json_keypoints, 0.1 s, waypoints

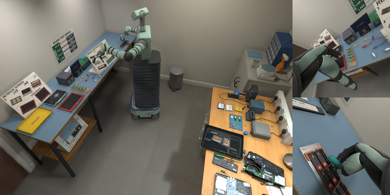R 315 -660 84, 0 1 -100, 100 -5 0, 14, tips 13 25 104, 20 51 105, 6 52 105. L 479 342 343, 0 0 -100, -100 0 0, 81, tips 13 10 103, 18 -89 104, 3 -89 105. Base. Camera 3 2003 1413, -1 -72 -70, -100 3 -2
{"right": {"points": [315.7, -661.3, 203.5, 298.1, -659.5, 83.6, 332.3, -661.2, 83.5], "thumb": [12.9, 24.9, 104.0], "index": [19.9, 51.5, 105.5], "middle": [5.8, 52.0, 105.1]}, "left": {"points": [479.5, 342.3, 463.3, 429.0, 342.3, 343.4, 529.6, 342.3, 343.2], "thumb": [12.7, 10.3, 103.3], "index": [17.8, -89.0, 104.3], "middle": [3.4, -89.5, 105.3]}, "base": [0.0, 0.0, 0.000]}

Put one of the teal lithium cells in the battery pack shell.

{"right": {"points": [311.6, -689.1, 174.2, 302.1, -685.7, 54.2, 321.2, -692.5, 54.2], "thumb": [13.6, 32.7, 102.0], "index": [19.3, 47.9, 104.0], "middle": [5.3, 49.0, 103.8]}, "left": {"points": [479.8, 343.1, 463.2, 429.4, 343.0, 343.3, 530.0, 343.1, 343.2]}, "base": [0.3, 0.0, 0.000]}
